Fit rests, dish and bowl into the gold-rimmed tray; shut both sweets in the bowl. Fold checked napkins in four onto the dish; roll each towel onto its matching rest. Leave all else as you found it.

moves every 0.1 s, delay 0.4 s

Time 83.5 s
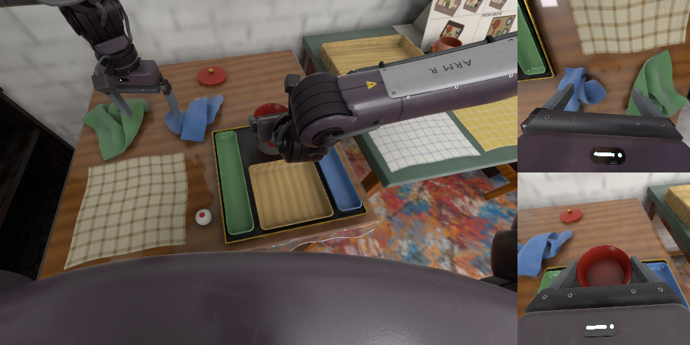C560 R510600347482554582598500521099e591531301 L436596345500600500400500500110e399513282 E500560

hold
hold
hold
hold
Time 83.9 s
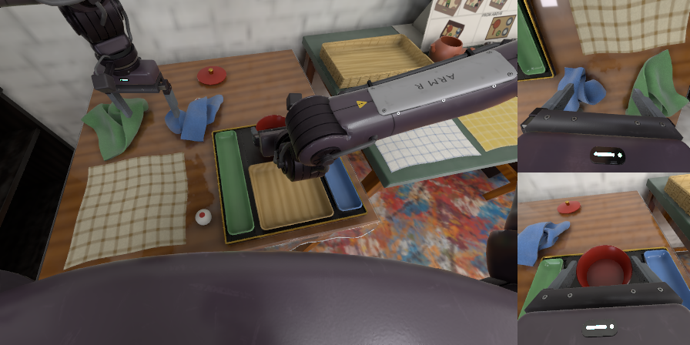C560 R512605343483554582598500521099e589533303 L436596345500600500400500500110e399513281 E500560

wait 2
R499499499
R499500499
R499502499
R499503500500500501500
R499503500
R500503499
R500504498
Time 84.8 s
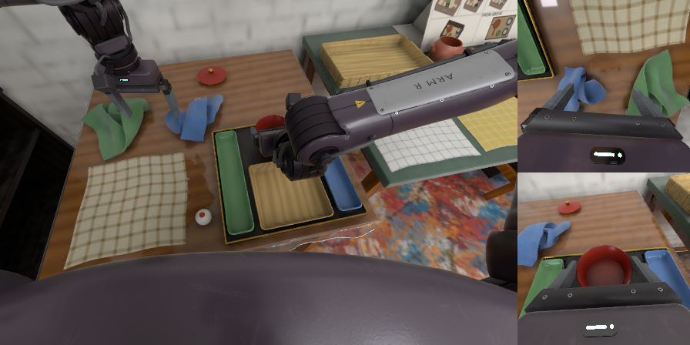C560 R511605343483554582598500521099e588533303 L436596345500600500400500500110e399513281 E500560

R501504498
R501504498
R500504499
R500503499
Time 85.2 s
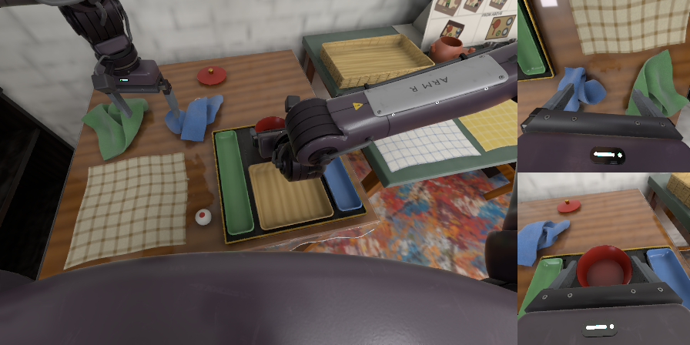C560 R511607343482554582598500521099e589534303 L436596345500600500400500500110e399513281 E500560

R500503499
R500503499499500500500
R500499499500500500500
hold
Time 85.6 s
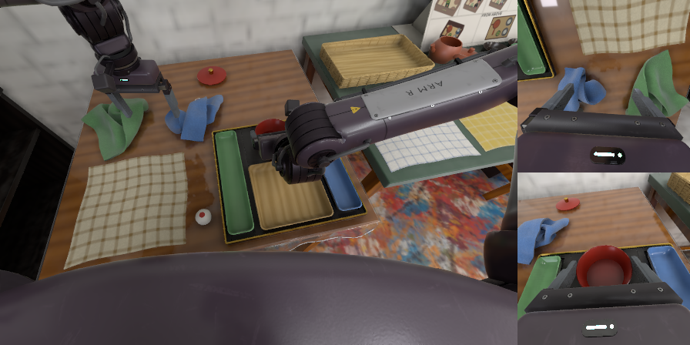C560 R511609343483554583598500521099e588535304 L436596345500600500400500500110e399513282 E500560

hold
hold
hold
hold
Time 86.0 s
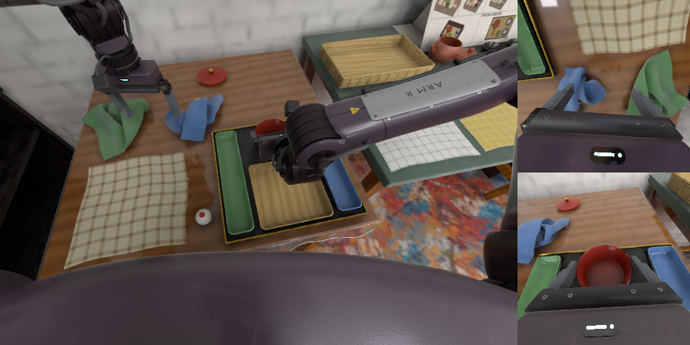C560 R511609343482554583598500521099e588535304 L436596345500600500400500500110e399513282 E500560

R500500499499500500511
hold
hold
hold
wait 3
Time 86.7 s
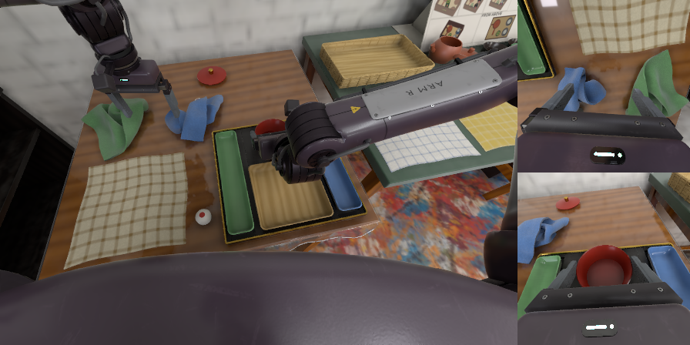C560 R511609343482554582598500521105e589535304 L436596345500600500400500500110e399513282 E500560

hold
L502499497500504500460
R501498498 L504499494500509500460
R501497496 L506498491499514500460
R501497496 L507498489499517500500
R500497496 L508498489499518499460
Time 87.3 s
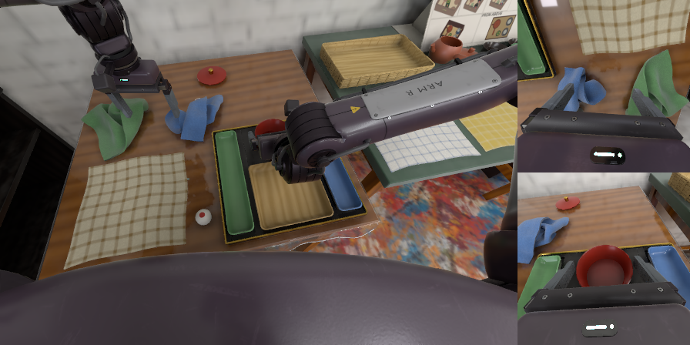C560 R511609343482554582598500521110e589535304 L436596345500600500400500500110e399513281 E500560

R501497496 L508499489498518499464
R501498496 L507498489498518500500
R501498496 L507498488499518500500e503494498
R501497496 L508498488499518499500e502494497
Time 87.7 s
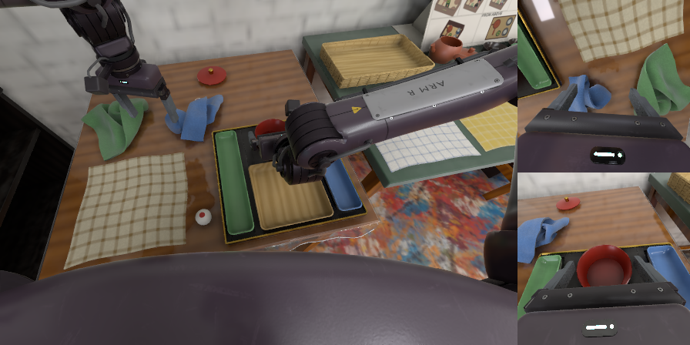C560 R511608342482554582598500521110e589535303 L438596342500600499402501519090e399512281 E500560

R500497495 L508499488499518499500e502496499
R500497496 L508499489499518499500
R501498496 L507499489499518499500
R501498496 L507498489499518499500
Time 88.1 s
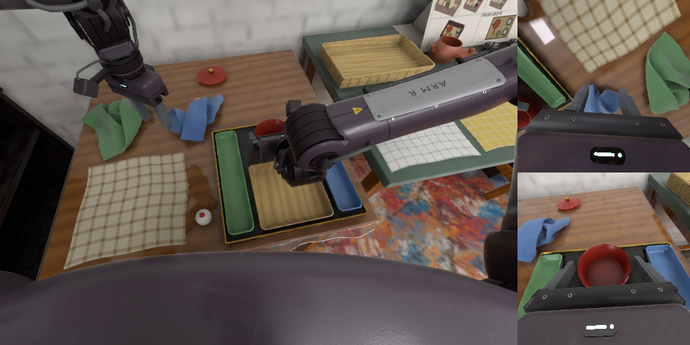C560 R511608341482554582598500521110e588535304 L441596337501600497411502546054e399510279 E500560

R501497496 L507498489499518498500
R501497496e499495499 L507498489499518498500
R501497496e497492499 L507498489499518499500
R500497496e496490499 L508498488499518499500
